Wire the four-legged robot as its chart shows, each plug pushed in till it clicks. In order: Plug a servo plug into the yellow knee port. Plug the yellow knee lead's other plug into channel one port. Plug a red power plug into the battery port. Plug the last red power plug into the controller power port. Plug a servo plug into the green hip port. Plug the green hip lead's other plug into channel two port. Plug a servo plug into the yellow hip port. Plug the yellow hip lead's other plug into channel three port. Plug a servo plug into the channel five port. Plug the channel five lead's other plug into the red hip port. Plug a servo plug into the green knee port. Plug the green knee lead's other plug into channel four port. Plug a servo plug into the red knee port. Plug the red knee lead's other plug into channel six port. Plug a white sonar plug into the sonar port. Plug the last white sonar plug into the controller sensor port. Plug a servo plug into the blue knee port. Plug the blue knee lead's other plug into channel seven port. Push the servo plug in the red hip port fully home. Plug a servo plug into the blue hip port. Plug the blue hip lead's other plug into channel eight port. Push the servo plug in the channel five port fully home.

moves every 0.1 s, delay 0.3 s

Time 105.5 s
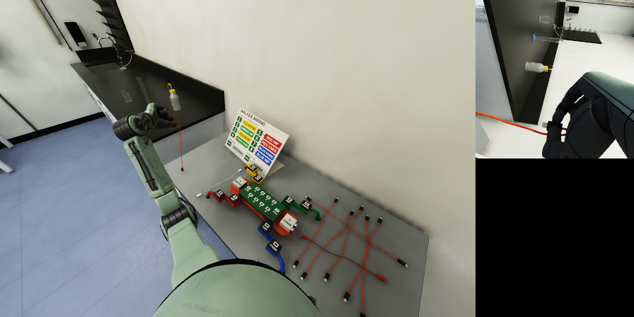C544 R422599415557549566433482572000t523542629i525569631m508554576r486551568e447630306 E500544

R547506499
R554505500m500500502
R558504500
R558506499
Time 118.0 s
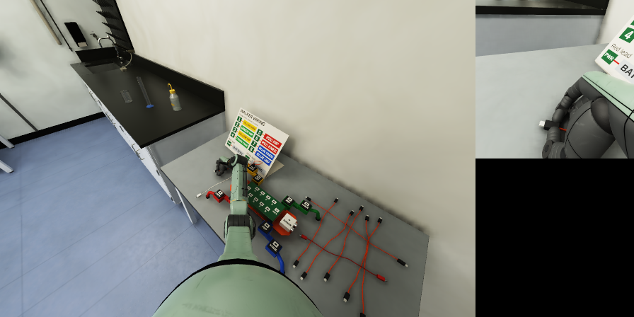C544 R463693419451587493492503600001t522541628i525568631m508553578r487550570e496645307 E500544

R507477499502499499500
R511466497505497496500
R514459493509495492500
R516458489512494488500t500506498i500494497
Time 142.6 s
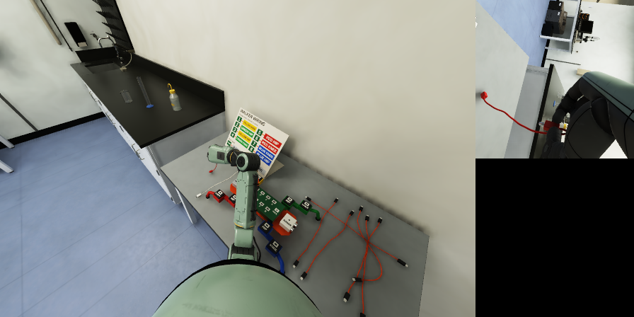C544 R476636398498550586400493502001t523541629i524568631m508554576r486551568e499659286 E500544

R529524485
R524524487
R519524489t501507497i501493496
R513523492t500504498i500495497
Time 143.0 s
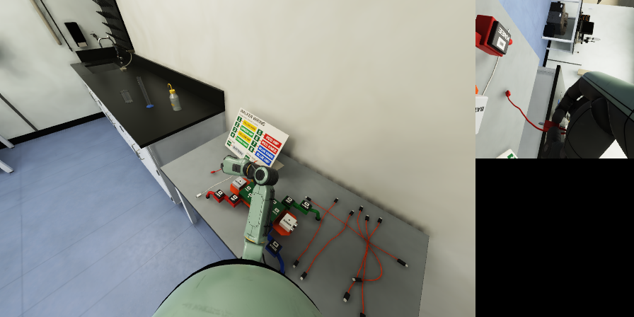C544 R491646390498550586400493502001t523541629i525568631m508554576r487551567e503663275 E500544

R507522496t500503499i500496498r500500501
R502520499m500499501
R500512500
Rm500500502r500500501
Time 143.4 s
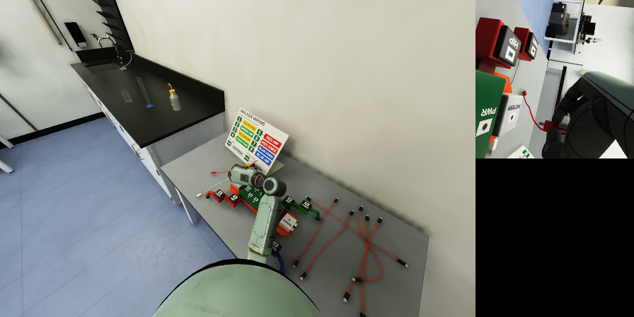C544 R499656385498550586400493502001t523541629i524568630m508554576r487551567e504665268 E500544

R500500500
hold
hold
hold
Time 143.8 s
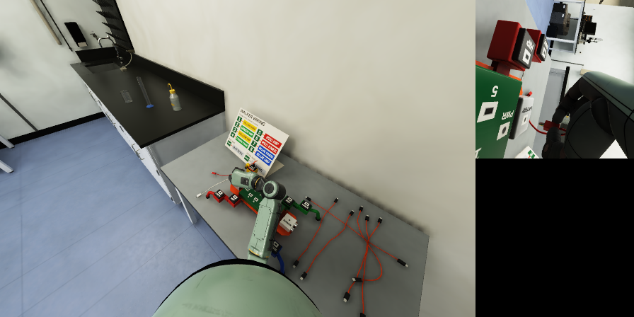C544 R499661385498551586400494502001t523541629i524568631m508554577r486551568e503666265 E500544

hold
hold
hold
hold
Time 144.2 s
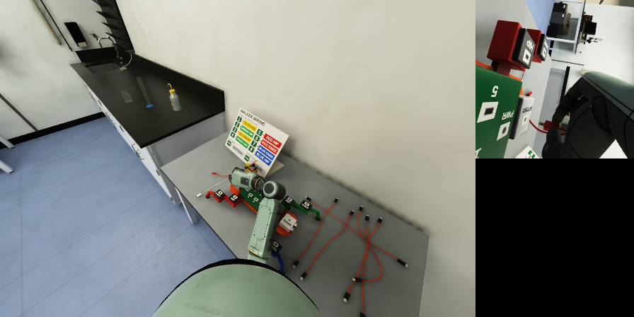C544 R499661385499551586400494502001t523541629i524568631m508554578r486551569e503666265 E500544

hold
hold
hold
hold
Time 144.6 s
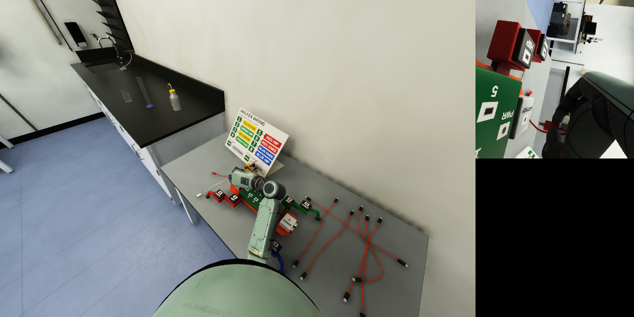C544 R499661385499551586400494502001t523541629i524568631m508554578r486551569e503666265 E500544

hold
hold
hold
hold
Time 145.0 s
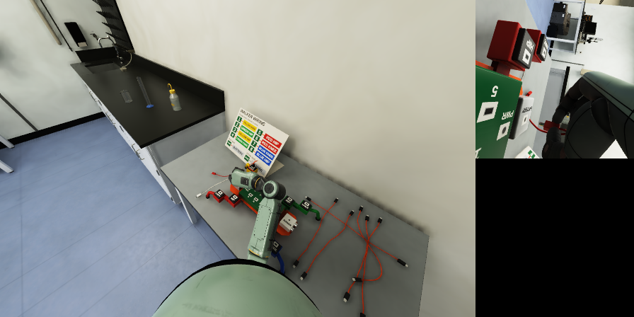C544 R499661385499551586400494502001t523541629i524568631m508554578r486551569e503666265 E500544

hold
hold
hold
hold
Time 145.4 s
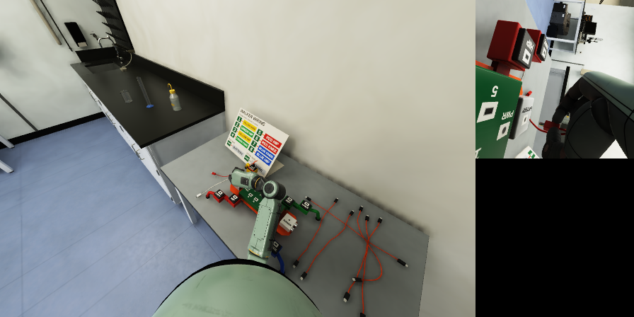C544 R499661385499551586400494502001t523541629i524568631m508554578r486551569e503666265 E500544

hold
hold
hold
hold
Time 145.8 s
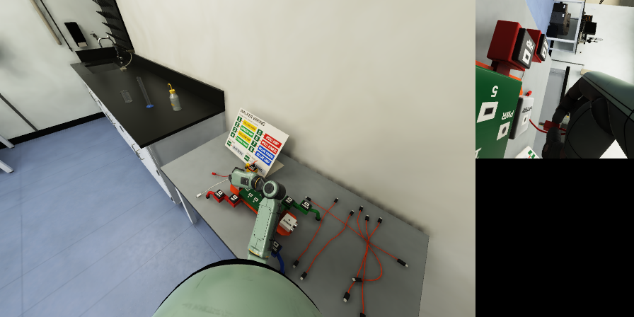C544 R499661385499551586400494502001t523541629i524568631m508554578r486551569e503666265 E500544

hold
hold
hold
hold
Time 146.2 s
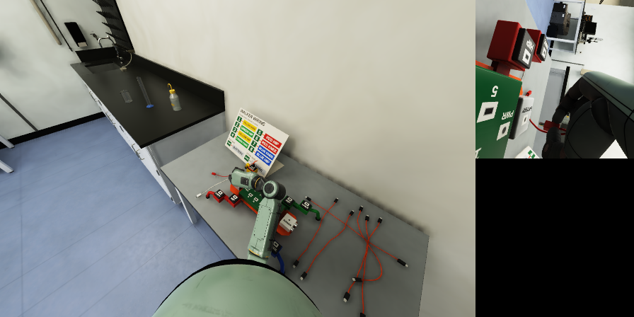C544 R499661385499551586400494502001t523541629i524568631m508554578r486551569e503666265 E500544

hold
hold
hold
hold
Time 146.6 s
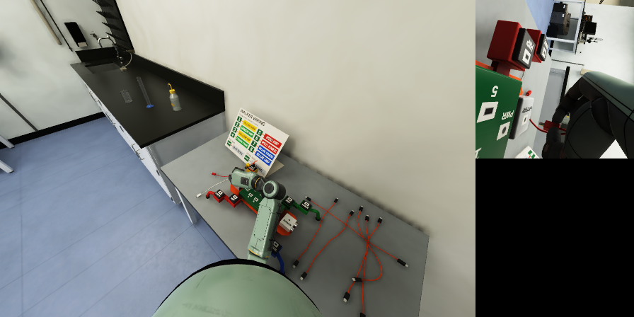C544 R499661385499551586400494502001t523541629i524568631m508554578r486551569e503666265 E500544

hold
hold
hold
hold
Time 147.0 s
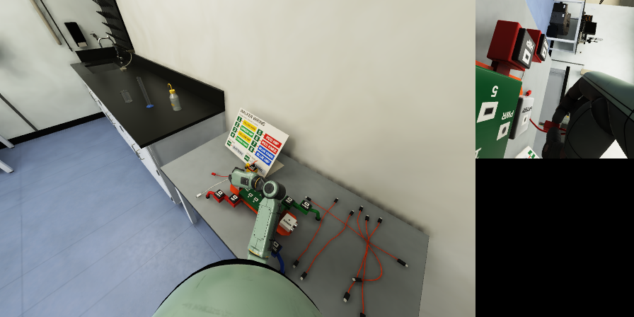C544 R499661385499551586400494502001t523541629i524568631m508554578r486551569e503666265 E500544

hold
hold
R500506500501500499500
R500512499t500504498
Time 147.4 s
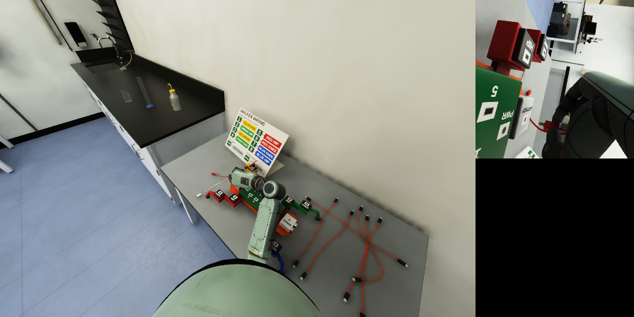C544 R499661385499551586400494502001t523541629i524568631m508554578r486551569e503666265 E500544

R499512498
R500509499
R500506500
R500504500
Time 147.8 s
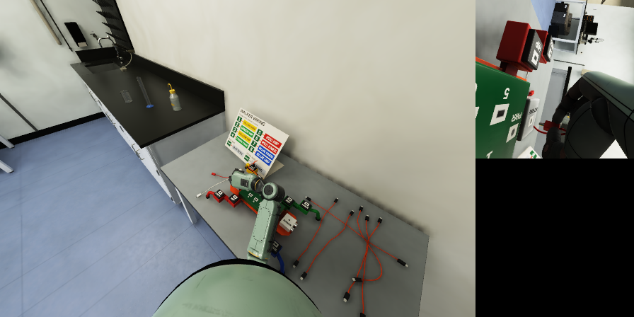C544 R499664385499550587400494502001t522541629i524568631m508554578r486551569e503666264 E500544

R500503500
R500502500
R500502500
R500503500
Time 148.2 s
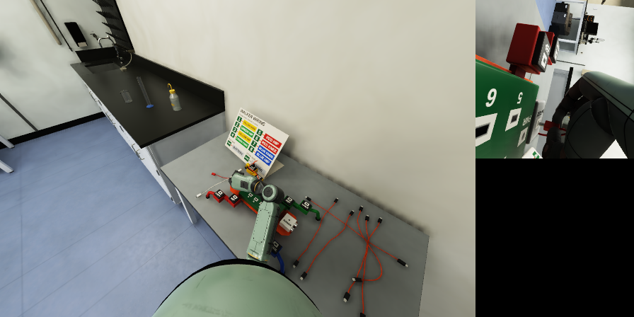C544 R499666385499550587400494502001t522541629i524568631m508554578r486551569e502667263 E500544

hold
hold
Rt501505498
Rt501506498i501495498m500500499r500500499
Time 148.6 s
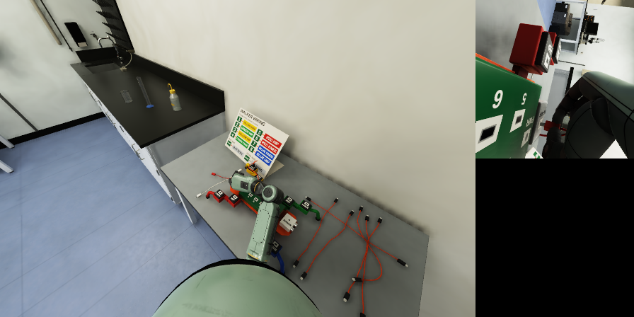C544 R499667385499550587400494502001t522541629i524568631m508554578r486551569e502667262 E500544

R500501500t501508497i502493497
R500503500t501512494i502489494
R500505501t502515493i503486492
R500507501m500500499
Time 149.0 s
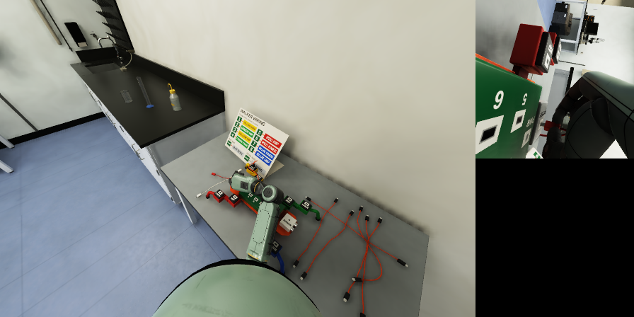C544 R499667385499550587400494502001t522541629i525568631m508554577r486551568e502667262 E500544

R501508501i501485491
R501508501500500499500
R501509502t506513494
R501508502
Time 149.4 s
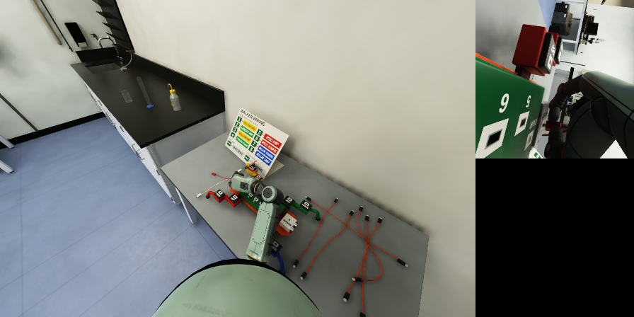C544 R499668385499550587400494502000t520543628i532567631m508554576r487551568e502667262 E500544

hold
hold
hold
R500503501t503507497i498491496
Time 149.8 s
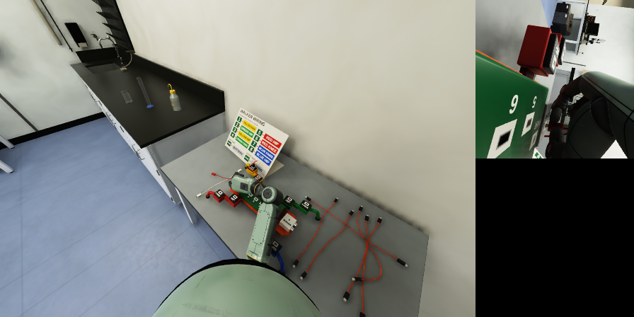C544 R499670385499550587400495502000t519543628i529568631m508554576r487551568e502667262 E500544

R500501501500500500500t500499500i500499500
R500500501i501500500
R500499501i501501500
R500494501t500499500i500502500
R500488501501500501500i500503500m500500501r500500501
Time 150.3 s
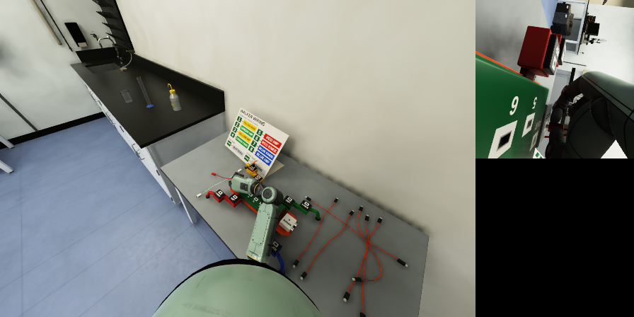C544 R499670385499550587400495502000t519542628i528568631m508554576r487551568e502667262 E500544

R500486502501499502500t501495501i500507500m500499502r500499502
R500487503500499502500t502494500i497507500m500499506r500498506
R501492502t502496500i496505500m500500507r500498508
Rt502499500m500500507r500498507
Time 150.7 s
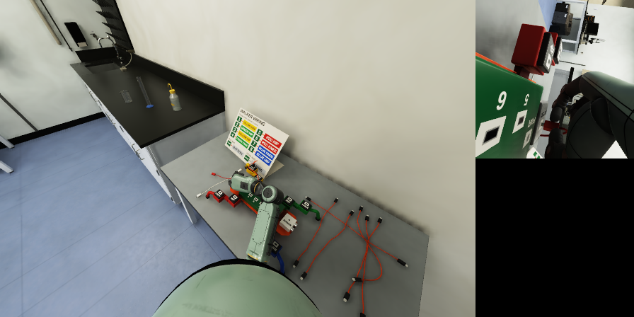C544 R499667385499549587400494502002t519541628i529570631m508554576r487551568e502667262 E500544

R500500500i497500500m500500507r500499505
Rr500500503
Rt501502500i499498500m500500504r500500502
R499500499501500501500t500505500i500495500
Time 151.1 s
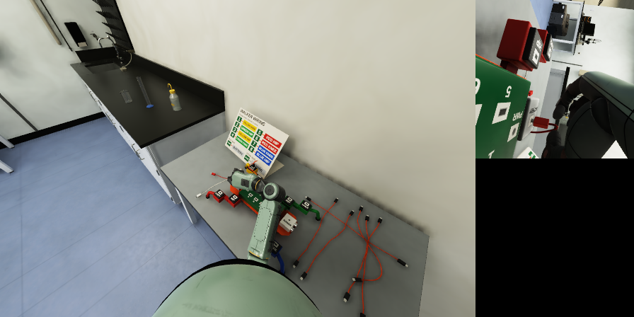C544 R499663386497549587400493501010t521536628i525577631m508553584r487549576e503666264 E500544

R498500498i500495500
R498501498i501495500
R499501499i501495500
R500503500t500502500i501495500
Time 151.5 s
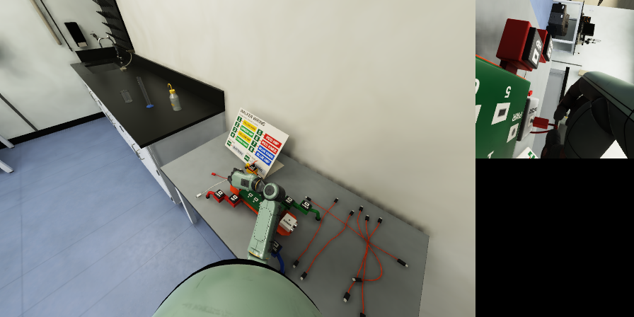C544 R498663386497549587400492501006t522538629i524575631m508553589r487548579e503666264 E500544

R501505500500501500500t500503500i500495500
R501506500t500504500i500495500
R500507500t501504500
R500508500t502504500i500500499
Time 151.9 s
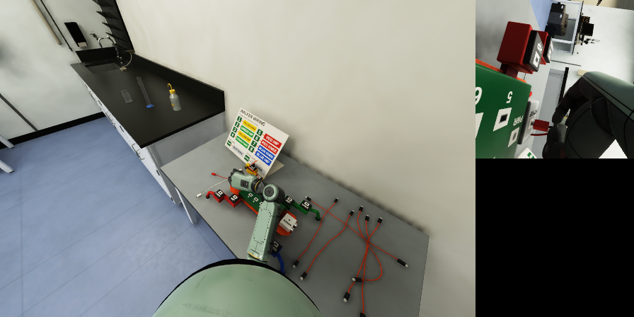C544 R498664385497548588400492501000t522541629i525568631m508553590r487548579e503667263 E500544

R500509500t503504500i500500499
R501508501t503504500
R501508501
R500508501t503503501
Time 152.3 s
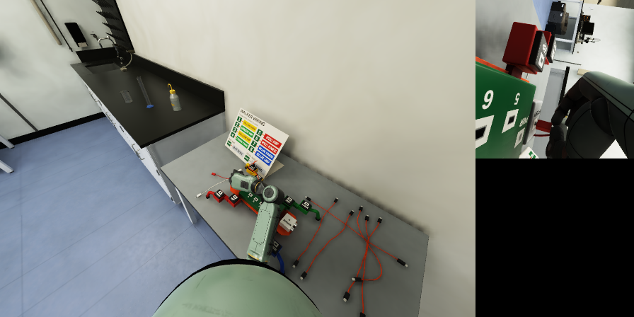C544 R498665385498548588400492502000t519546628i525565631m508553590r487548579e502667262 E500544

hold
Rt504503501
Rt504503501
Rt504499500
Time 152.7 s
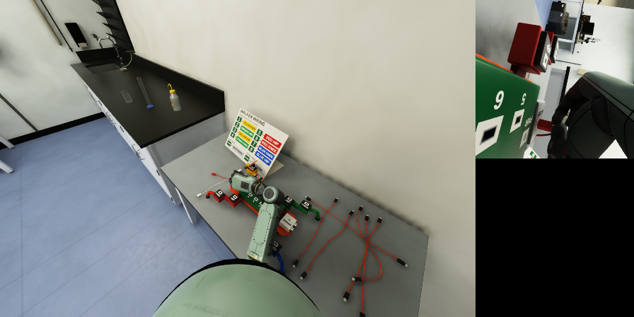C544 R499666385498548588400492502000t518549628i524567631m508553590r487548579e502667262 E500544

R500501501500500500500t505502499i501496498m500499498r500500499
Rt505504498i501493496m500499496r500500496
Rt504506497i501493496
Rm500500496r500500496
R500500500m500500496r500500497
Rm500500496r500500497
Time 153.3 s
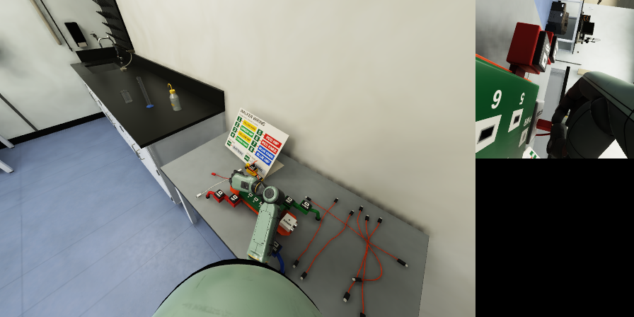C544 R499666385498548588400492502000t520549628i525566631m508552588r487548578e502667262 E500544

Rm500500496r500501497
Rm500500496r500501497
R500500500m500500496r500501497
Rm500500497r500501497
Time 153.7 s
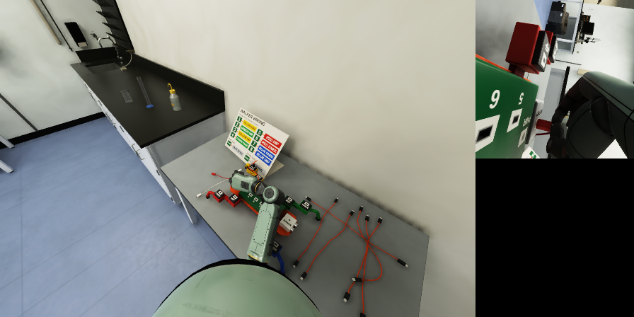C544 R499666385498548588400492502000t520549628i525566631m508552583r487548573e502667262 E500544

Rm500501497
Rr500501498
Rm500502499r500502499
Rt502504498i501495497m500501500r500501500
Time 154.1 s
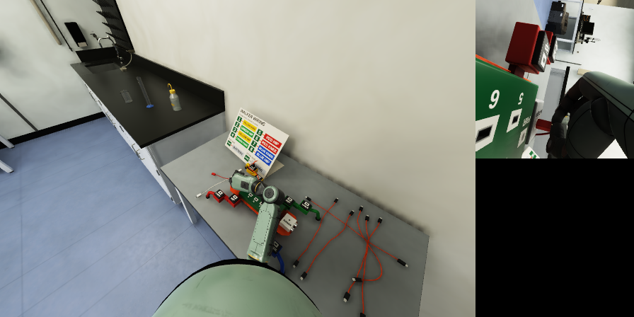C544 R499666385498548588400492502000t521549628i525566631m509552578r487550569e502667262 E500544

Rt502498499i500501498m500499505r500499504
Rt502489501i499509499m499501508r500497509
Rt501486503i498512500m499499511r500500508
Rt501486504m500499509r500499507
Rt502489502m500499505r500499504
Rt501498499i500501500m500500502
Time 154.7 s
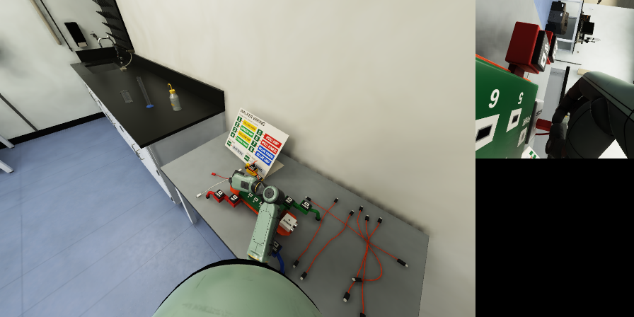C544 R499666385498548588400492502000t521546627i525568629m508553581r487550572e502667262 E500544

hold
hold
Rt500501499
R500498496
